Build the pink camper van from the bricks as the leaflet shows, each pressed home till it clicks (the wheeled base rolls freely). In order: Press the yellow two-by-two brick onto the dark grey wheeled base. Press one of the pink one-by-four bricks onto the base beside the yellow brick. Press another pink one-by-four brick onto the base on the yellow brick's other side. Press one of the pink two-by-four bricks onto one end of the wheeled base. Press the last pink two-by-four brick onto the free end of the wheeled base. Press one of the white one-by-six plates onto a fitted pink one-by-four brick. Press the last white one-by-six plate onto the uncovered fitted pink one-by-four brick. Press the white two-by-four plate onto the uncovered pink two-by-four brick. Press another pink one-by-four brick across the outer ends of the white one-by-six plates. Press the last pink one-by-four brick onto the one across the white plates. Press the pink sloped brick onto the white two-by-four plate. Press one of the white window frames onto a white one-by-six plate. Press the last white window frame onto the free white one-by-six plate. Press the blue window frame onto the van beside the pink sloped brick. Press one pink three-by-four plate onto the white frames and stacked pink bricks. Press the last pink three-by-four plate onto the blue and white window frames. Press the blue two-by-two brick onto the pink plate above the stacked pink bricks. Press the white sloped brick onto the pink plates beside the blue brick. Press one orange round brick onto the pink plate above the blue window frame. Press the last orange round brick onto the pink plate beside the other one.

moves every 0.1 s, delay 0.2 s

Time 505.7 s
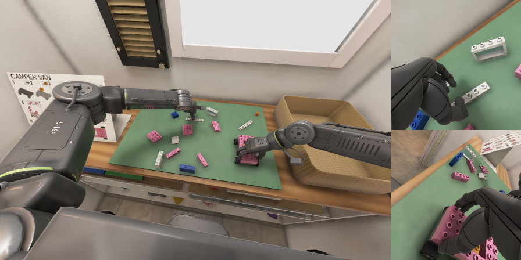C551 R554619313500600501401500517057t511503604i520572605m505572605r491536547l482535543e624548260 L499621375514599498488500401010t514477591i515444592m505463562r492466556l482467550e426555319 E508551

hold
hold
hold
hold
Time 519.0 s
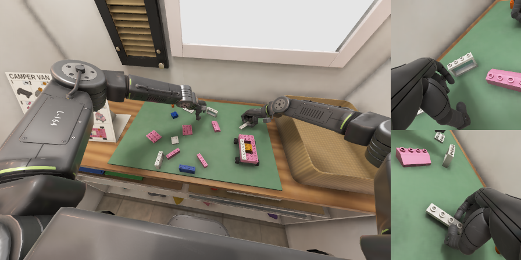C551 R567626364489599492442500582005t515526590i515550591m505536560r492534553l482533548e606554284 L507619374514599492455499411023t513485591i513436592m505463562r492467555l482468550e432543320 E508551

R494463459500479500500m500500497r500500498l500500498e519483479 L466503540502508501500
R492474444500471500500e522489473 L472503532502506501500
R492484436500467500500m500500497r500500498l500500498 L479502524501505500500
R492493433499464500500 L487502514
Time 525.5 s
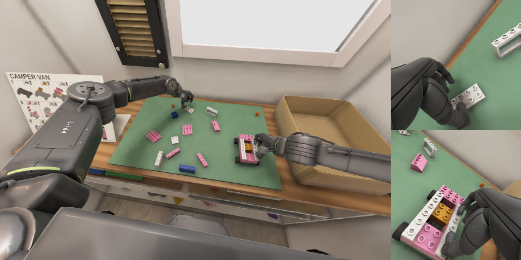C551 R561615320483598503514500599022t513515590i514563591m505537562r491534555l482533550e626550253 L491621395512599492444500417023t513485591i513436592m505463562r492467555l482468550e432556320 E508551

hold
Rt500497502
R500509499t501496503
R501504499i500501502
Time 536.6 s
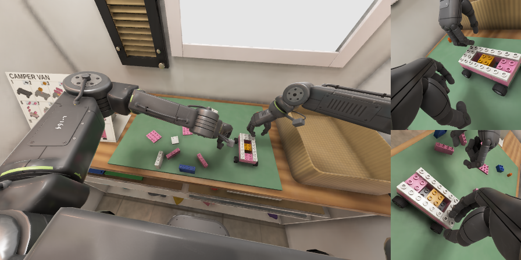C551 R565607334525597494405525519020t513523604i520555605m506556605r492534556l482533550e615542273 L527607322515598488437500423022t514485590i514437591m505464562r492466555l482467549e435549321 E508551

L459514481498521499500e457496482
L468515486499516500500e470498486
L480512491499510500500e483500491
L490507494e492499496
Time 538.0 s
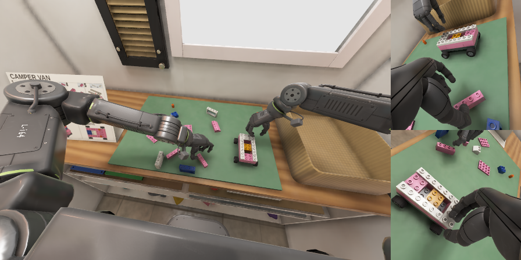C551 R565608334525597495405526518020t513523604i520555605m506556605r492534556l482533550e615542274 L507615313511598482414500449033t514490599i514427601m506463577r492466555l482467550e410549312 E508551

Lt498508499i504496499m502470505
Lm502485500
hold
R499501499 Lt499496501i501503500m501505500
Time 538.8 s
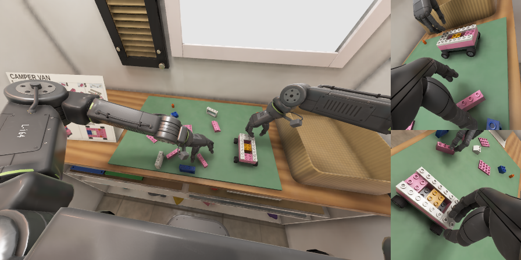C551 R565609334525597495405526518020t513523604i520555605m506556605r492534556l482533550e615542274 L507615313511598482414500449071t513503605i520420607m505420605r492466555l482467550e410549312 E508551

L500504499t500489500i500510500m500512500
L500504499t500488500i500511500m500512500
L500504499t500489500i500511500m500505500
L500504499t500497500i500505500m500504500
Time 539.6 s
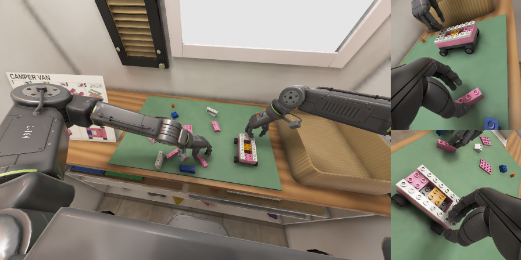C551 R565610334526596495405526518020t513523604i520555605m506556605r492534556l482533550e615543274 L507618313511598482414500449031t513483605i520439606m505440605r492466555l482467550e410552312 E508551

L500504499
L500504499
L500504499
L500506499
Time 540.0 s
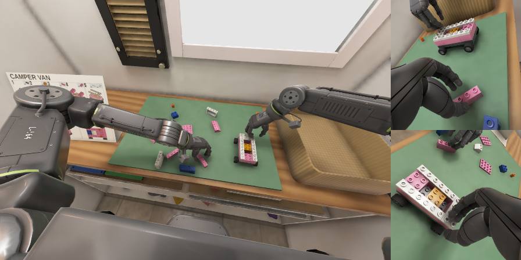C551 R565610334526596495405526518020t513523604i520555605m506556605r492534556l482533550e615543274 L507620313511598482414500449029t513482605i520441606m505441605r492466555l482467550e411553312 E508551

L500510499
L499513499t500496500i500505500m500504500
L499513499t500495500m500505500
L499510499t500495500i500506500m500505500
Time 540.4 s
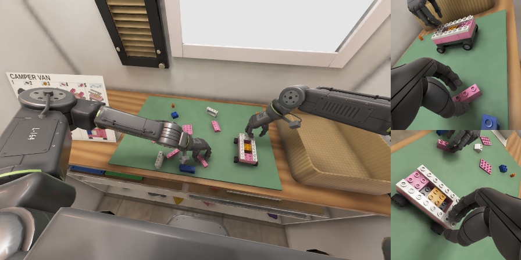C551 R565610334526597495405526518020t513523604i520555605m505556605r492534556l482533550e615543274 L507622313511598482414500449028t513481605i520441606m505441605r492466555l482467550e411555312 E508551

Lt500495500i500506500m500506500
L500502499t500496500i500506500m500505500
Lt500495500i500507500m500506500
Lt500498499i500503499m500501499
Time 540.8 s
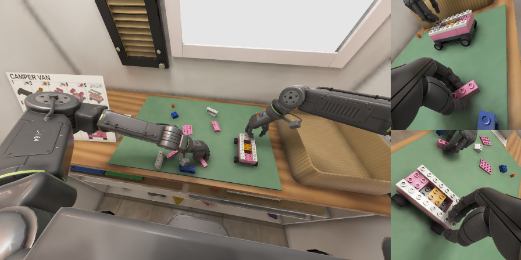C551 R565610334526596495405526518020t513523604i520555605m506556605r492534556l482533550e615543274 L507626313511598482414500449015t513475605i520448606m505447606r492466555l482467550e411557312 E508551

Lt501491498i499505498m500504498r500500499
Lt501485494i498508496m499507496r500500497l501500498
Lt502481493i498509496m499508496
L499497499
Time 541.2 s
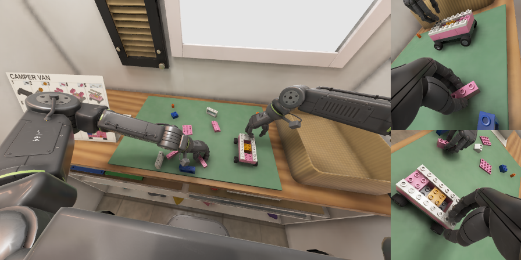C551 R565610334526597495405526518020t513523604i520555605m506556605r492534556l482533550e615543274 L507626313511598482414500449012t513474605i520450606m505449605r492466555l482467550e411557312 E508551

L499489499i498510497m500509497r500500498l500500498
L502479499500499500500t502483494r500500498
L508469499500495500500r500500498l500500498e505483504
L518463498500490500500e515483509
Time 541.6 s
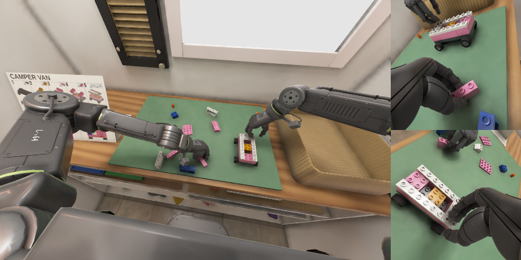C551 R565610334526596495405526518020t513523604i520555605m505556605r492534556l482533550e615543274 L507624313511598482414500449011t513473604i520450606m505449605r492466552l482467547e411557312 E508551

L534462496500482500500m499509496r500500498l500499498
L547466495500475500500
R500499499 L557471494500469500500
L562477494500466500500i499511496r500499498l500499498e583499521
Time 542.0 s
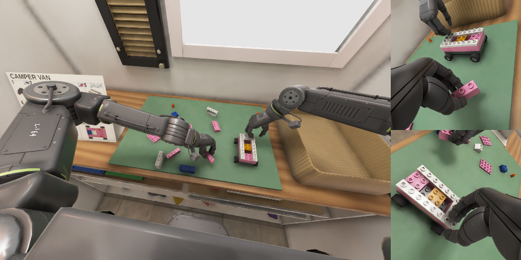C551 R565610334526596495405526518020t513523604i520555605m506556605r492534556l482533550e615543274 L515612313513598484422500438011t513473604i519450606m505450606r492466550l482466545e416552315 E508551

Re499499501 L564483493501465499500e594484514
L562489493501466499500e598472503
L556496493501469499500e590471494
L546503494501474500500r499499500e573482489
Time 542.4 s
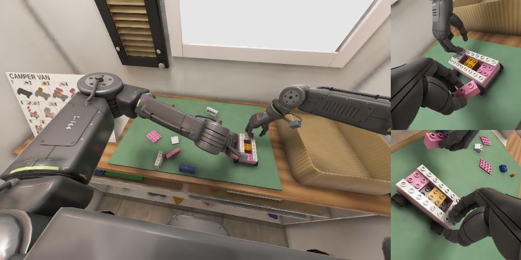C551 R565609334526596495405526518020t513523604i520555605m506556605r492534556l482533550e615542274 L536604311518598489452499412011t513473604i520450606m504450606r492466548l482465543e442551322 E508551

L532510496501482500500e552496489
L519513497501488500500
L509510498
hold
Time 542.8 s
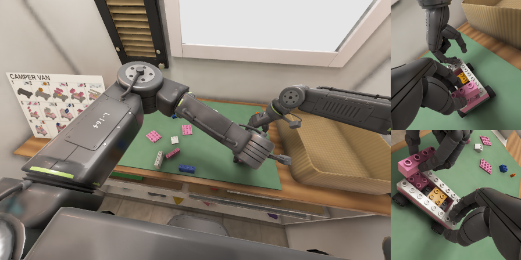C551 R565610334526597495405526518020t513523604i520555605m506556605r492534556l482533550e614542274 L551606310520598495479500402011t513473604i521450606m504450606r491465547l482465543e468544319 E508551

hold
hold
L499502501498500500500
L499504503496499500500e495510502
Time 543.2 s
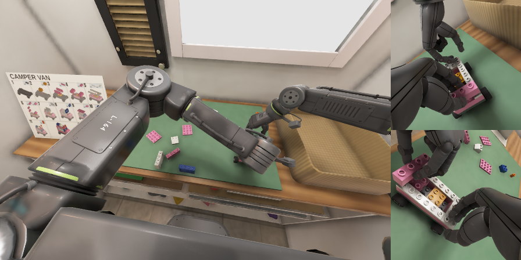C551 R565610334526597495405526518020t513523604i520555605m506556605r492534556l482533550e614542274 L552608310520598496482500402011t513473604i521450606m504450606r491465547l482465543e473545318 E508551

L499505503e495512502
L499505501
L499504500
L499504499
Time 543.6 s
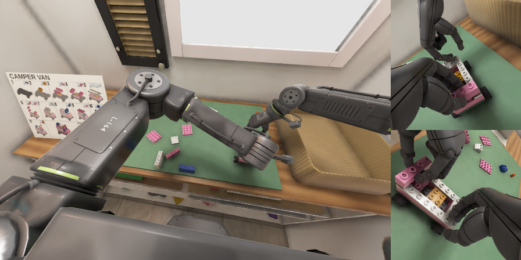C551 R565609334526597495405526518020t513523604i520555605m506556605r492534556l482533550e614542274 L552609311520598493483496402011t513473604i521450606m504450606r491465547l482465543e472547318 E508551

hold
hold
hold
hold
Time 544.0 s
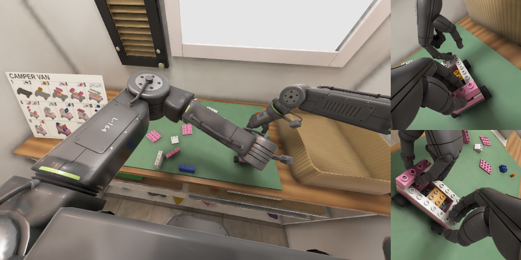C551 R565609334526597495405526518020t513523604i520555605m506556605r492534556l482533550e614542274 L553610311520598493483496402011t513473604i521450606m504450606r491465547l482465543e471549319 E508551

R499502500499499500500 Lt503473488i496516493m500514492
R499504501 Lt505461477i495523488m499521487l500500501
R499506501 Lt506460475i496524487r500499500
R499506500 L499501499t506459475
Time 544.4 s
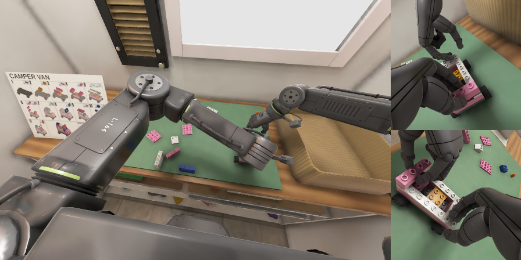C551 R565610334526597495405526517020t513523604i520555605m506556605r492534556l482533550e614542274 L553610311520598493483496402010t513473604i519451606m505450605r491465547l482465543e471549319 E508551

L499505499r500499499l500500499
R499502499 L499509499t506460475e499512500
L500512499
L500513499
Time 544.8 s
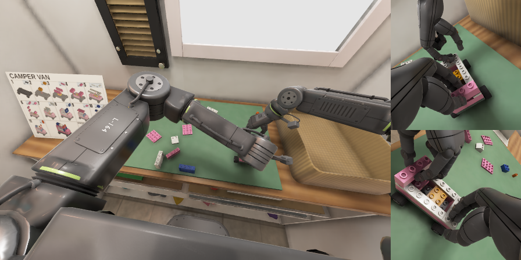C551 R565611335526597495405526517019t513523604i520555605m505555605r492534556l482533550e614543275 L553611311520598493483496402009t513472604i519451605m506450605r491464547l481465543e472549319 E508551

Rm500501501 L500513499
hold
Lt506459474i496522489
Rm500502501
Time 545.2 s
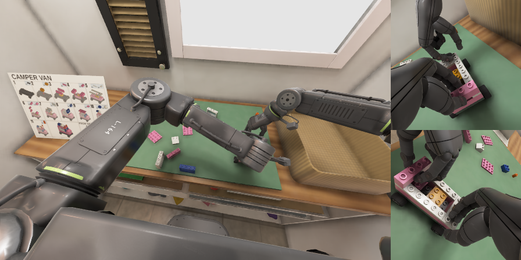C551 R565612335526597495405526517019t513523604i520555605m505554605r492534556l482533550e614544276 L553613312521598494483497401009t513473604i519452605m506451604r491464547l481465542e472553319 E508551

hold
Ri500502501m500503502
Rm500504502
L500509499t503476490i497511495m499510495
L500506499t500501500i500501500m500501500
Ri501503500m500504502 L500503499i500499500m500499500
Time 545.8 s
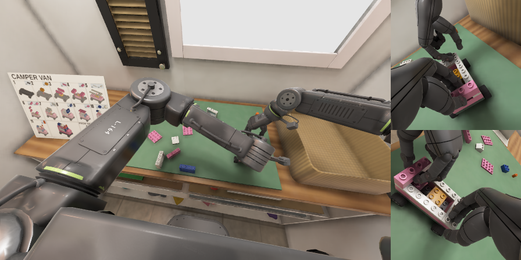C551 R565612335526597495405526517019t513523604i520555606m505554605r492534556l482533550e614544276 L553613312521598494483497401009t513473604i520452605m506451604r491464547l481465542e472553319 E508551

Rm500505502 L500500498t500501500i501498500m500498500e501496500
R500500499 L500496498t500501500i500498500m500498500
R500499498m500505502 Lt500502500i500498500m500498500
R500496498 L499489498t500507500i500492500m500492501r500501503l500501503
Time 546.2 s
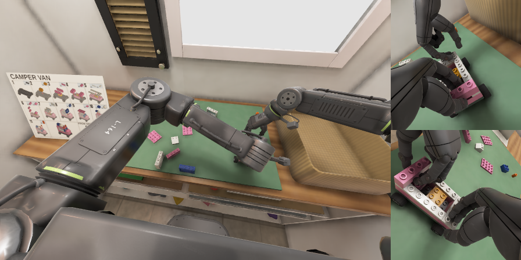C551 R565612335525597495405526517019t513523604i520555605m505555605r492534556l482533550e614543275 L553613311520598493483496401014t513476604i521449605m506449604r491464547l481465542e472552319 E508551

R499493499i500501500 L498477499500501500500t500505500i499491500m499491501e498480500
R499492499i500499500 L490471501500507500500i499494500m499494501r500502506l501502505e485464503
R498494499500500500500m500499499 L477473503500519500500r500500503l501500502e465459506
Rm500497499 L464482504500529500500r500500503l501500501e446472508
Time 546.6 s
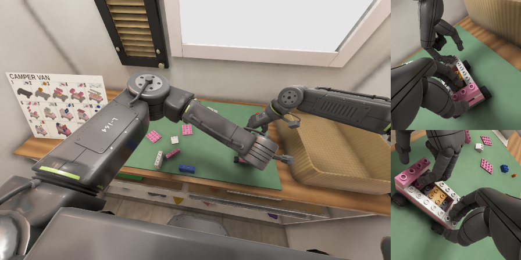C551 R565610335526597495405526517022t513523604i520557605m505559607r492534556l482533550e614543275 L553608311520598493482496402027t513481604i520441605m506441605r491465549l481466545e471549318 E508551

Rm500497499 L457490506500535500500r500500502l500500501e432488508
L455497506501538500500
L455500507501539499500r500500502
L455503506501539499500l500500501
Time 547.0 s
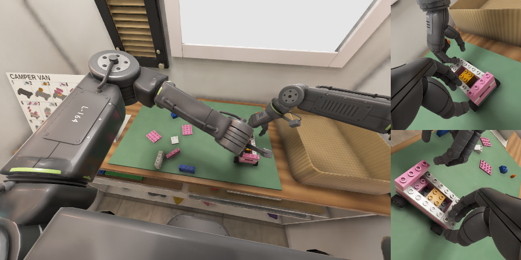C551 R565609335525597495405526517020t513523604i520556605m505556606r492534556l482533550e614542275 L541603312516598487451497413028t513481604i520440605m505440605r491465553l482467547e456538321 E508551

L455505505500539500500r500500501l501500501
L455506505500538500500r500501501l501500501
L455506506500538499500l501500501
L456506508500538499500l500500501
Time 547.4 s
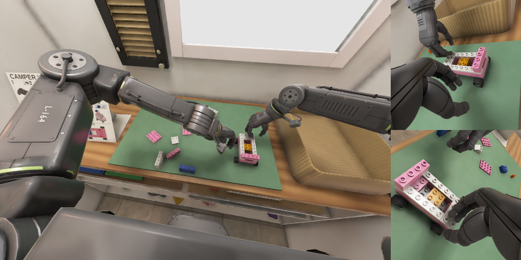C551 R565610334525597495405526517020t513523604i520556605m505556606r492534556l482533550e614542274 L526604314509598482417497444028t513481604i520441605m505440605r492465555l482467549e434537320 E508551

L457507508500538499500
L457508507500538499500
L456509505499539499500
L455509505499539499500
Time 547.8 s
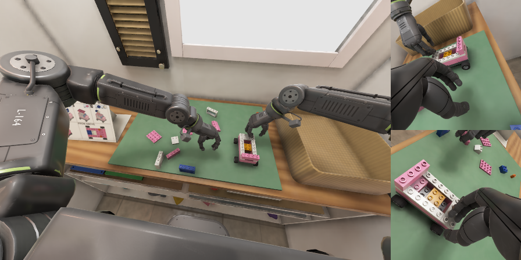C551 R565610335525597495405526517020t513523604i520556605m505556606r492534556l482533550e614542275 L511606317501598480401498485028t513481604i520441605m505440605r492466556l482467550e419536315 E508551

L455510504499540499500e485526494
L456511504499540499500e493517497
L456512504499539500500e498510499
L458513504499537500500e502508501
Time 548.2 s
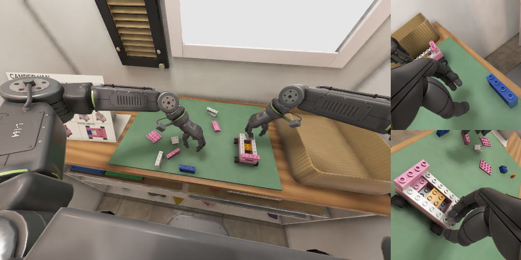C551 R565610334525597495405526517020t513523604i520556605m505556606r492534556l482533550e614542274 L496610319493598482405499530028t513481604i520441605m505440605r492466556l482467550e410548312 E508551

L461513504499534501500e505504503
L467513503499529501500e508499505
L474513502499524501500e509495506
L482510501500517501500e508494505
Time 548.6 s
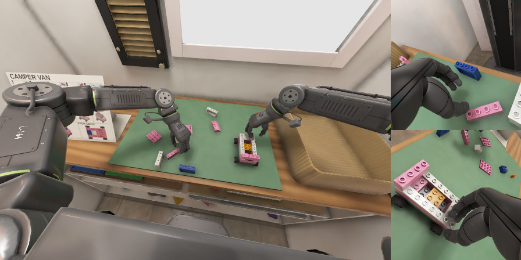C551 R565609334526597495405526517020t513523604i520556605m505556606r492534556l482533550e614542274 L482614321487598485425500567028t513481604i520441605m505440605r492466556l482467550e409550311 E508551

L490506500e505496503
Le503498502
hold
hold
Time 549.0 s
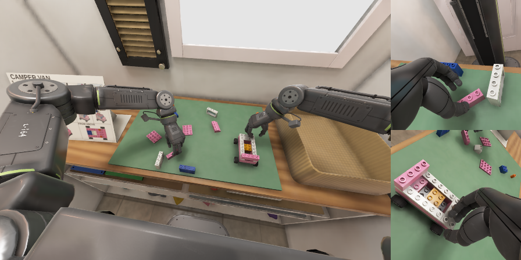C551 R565610334526597495405526517020t513523604i520556605m505556606r492534556l482533550e614543275 L476618322485598488439500579028t513481604i520441605m505440605r492466556l482467550e411549312 E508551

hold
R500500498 L500506500500499501500
R500500498501501500500 L500514500
R500500498 L500519500
L500519499500499500500t500498500i500503500m500503500
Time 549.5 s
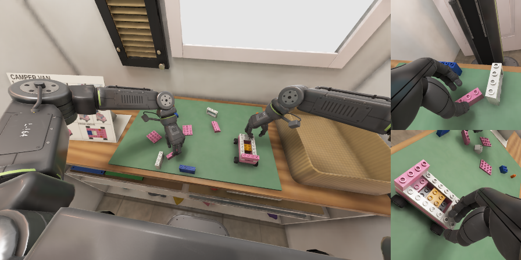C551 R565610334526597495405526517020t513523604i520556605m505556606r492534556l482533550e614543275 L476619322484598488439500579028t513481604i520441605m505440605r492466556l482467550e412549313 E508551

L500515499t500496500i500505500m500505500
L500511499t500496500m500505500
L499506499t500496500i500505500m500505500
Lt500496500i500505500m500505500
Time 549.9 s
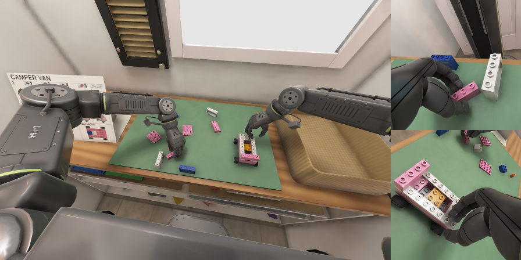C551 R565610334525597495405526518020t513523604i520556605m505556606r492534556l482533550e615543274 L476625322484598487438500579023t513479604i520444605m505444605r492466556l482467550e413553313 E508551

Li500505500m500505500
Lt500497500i500505500m500505500
Lt500501500m500501500
Lt500494499i499503499m500503499
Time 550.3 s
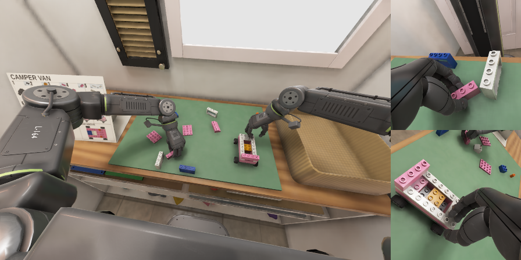C551 R565610334525597495405526518020t513523604i520556605m505556606r492534556l482533550e615543274 L476626322484598487438500579014t513475604i520449606m505449606r492466556l482467550e413554313 E508551

Lt501486496i499505498m499505497r500500498l500500498
L501499499t502481494i499507497m499508496l501500498
L504493499500496500500r500500497
L510485498500492500500t502482494i498509497m500509496l501499498e499492500
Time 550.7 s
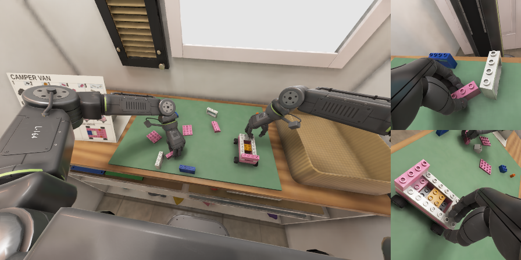C551 R565610334525597495405526518020t513523604i520556605m505556606r492534556l482533550e615543274 L476626322484598487438500579011t513474604i520450605m505450605r492466555l482467549e413554313 E508551

L518479497500484500500r500500498e498488500
L526477495500477500500r500500498l500500498e498487499
L534477494500470500500e498488499
L539477493500465499500r500500498l500500498e499486499
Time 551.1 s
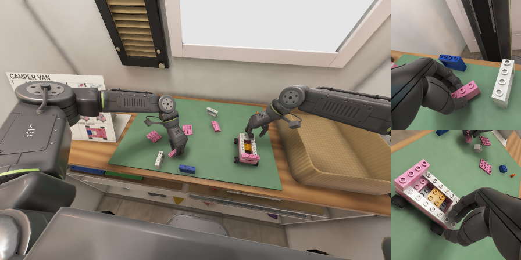C551 R565610334525597495405526518020t513523604i520556605m505556606r492534556l482533550e615542274 L480621322485598486429500571011t513474604i519450605m506450605r492466552l482466546e413551313 E508551

L542478493500463499500e501484500
L543480493500462499500t501483494r500500498l500499498e504481501
L544482492500461499500e511473503
L544483492500461499500e522464505
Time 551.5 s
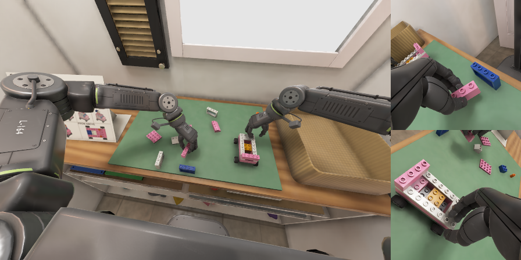C551 R565610334525597495405526518020t513523604i520556605m505556606r492534556l482533550e615543274 L493614319491598481407499537011t513474604i519450605m506450605r492466550l482466544e412546313 E508551

L544484492500461499500r500499499l500499499e535450505
L543485492500463499500e551435502
L536488492500469498500e564427494
L527491491500476499500e549450494
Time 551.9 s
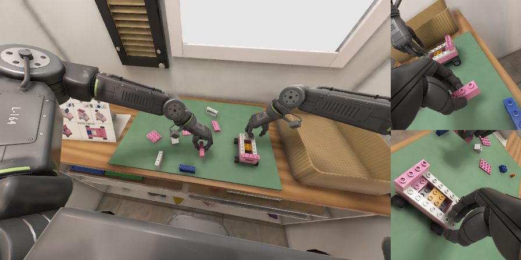C551 R565610334526597495405526518020t513523604i520556605m505556606r492534556l482533550e615542274 L509608317500598479400498492011t513474604i519450605m506450605r492466548l482465543e419534314 E508551

L521493493499481499500r500499499e517493501
R499499499 L519493495500482499500
L522493497500477499500
L530491496501471499500
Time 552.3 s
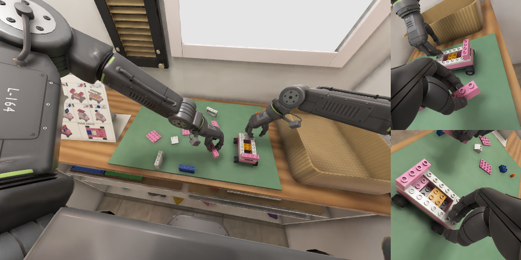C551 R565610334525597495405526518020t513523604i520556605m505556606r492534556l482533550e614542274 L518605315506598480407499464011t513474604i519450605m506450605r492465548l482465543e434516314 E508551

L539490494501465499500
L544490493501462499500e546520512
L545491492501461499500e559511507
L544493491501461499500e566507502
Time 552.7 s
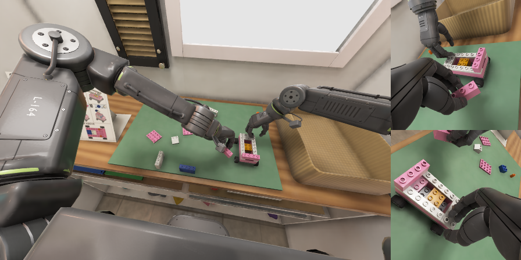C551 R565609334526597495405526518020t513523604i520556605m505556606r492534556l482533550e615542274 L530602314512598484424499435011t513474604i519450605m506450605r492465547l482465543e437527318 E508551

L541496491501464499500e566507497
L536499491501467499500e560510494
L529504493501473499500e550521494
L522508494500480499500e534528497
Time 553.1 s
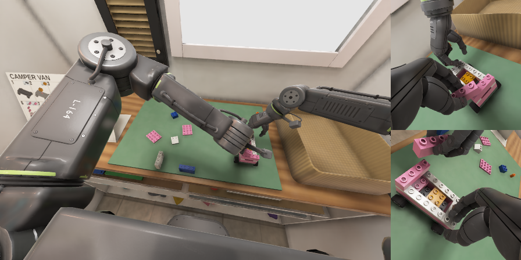C551 R565610334525597495405526518020t513523604i520556605m505556606r492534556l482533550e614542274 L545601312518598491459500409011t513474604i519450605m506450605r492465547l482465543e457531319 E508551

L514509496500487500500e521527499
hold
hold
hold
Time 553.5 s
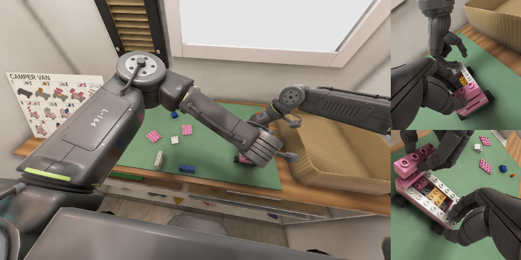C551 R565610334525597495405526518020t513523604i520556605m505556606r492534556l482533550e614542274 L552603310520598496481500402011t513474604i519450605m506450605r492465547l482465543e471538318 E508551

hold
L500502500501499498500
L500504502501499497500e497510502
L500505502e498514502
L499504501
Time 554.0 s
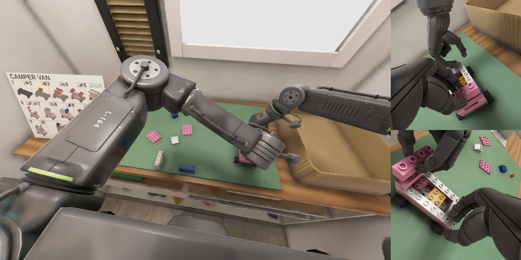C551 R565610334525597495405526518020t513523604i520556605m505556606r492534556l482533550e614542274 L553604310521598496482500402011t513474604i519450605m506450605r492465547l482465543e472540318 E508551

L499504500
L499504499
hold
hold
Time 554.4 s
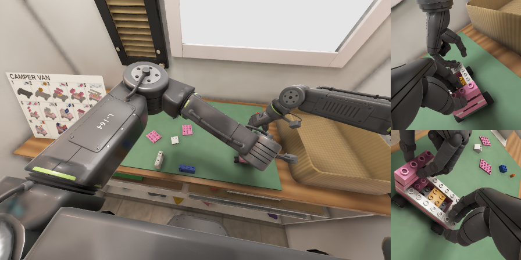C551 R565610334525597495405526518020t513523604i520556605m505556606r492534556l482533550e614542274 L553605311523597497483501401011t513474604i519450605m506450605r492465547l482465543e472544318 E508551

hold
hold
R499501500499499500500 Lt502478492i499512496m499510496r499499500
R499504500499498501500 Lt504466482i497518491m499517491l500500501
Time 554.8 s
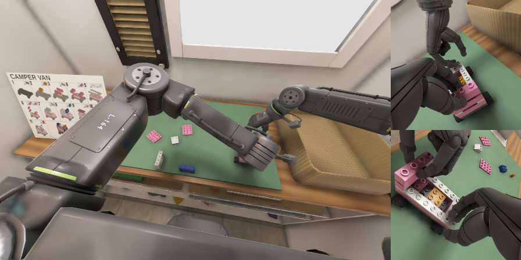C551 R565610334525597495405526518020t513523604i520556605m505556606r492534556l482533550e614543274 L553606311523597497483501401010t513473604i519450605m506450605r492465547l482465543e472544318 E508551

R499506500 Lt506460475i496522488m498520488
R499506499 L499502499t506459474i494521489
R499504499 L499505499t506458473i492519491m501521489
L499510499i494521489m499521488l500500499
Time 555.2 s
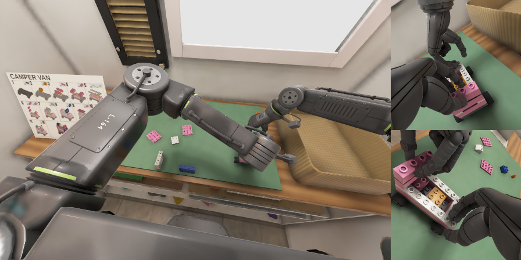C551 R565611334525597495405525516020t513523604i520556605m505556606r492534556l482533550e614543275 L553606311523597497483501401009t513474604i523453605m503451605r491464547l481465543e472544318 E508551

Ri499500500 L500513499
Rm500501500 L501516499t506460474i494523488m499523486r500500499e502515500
L501516500
hold
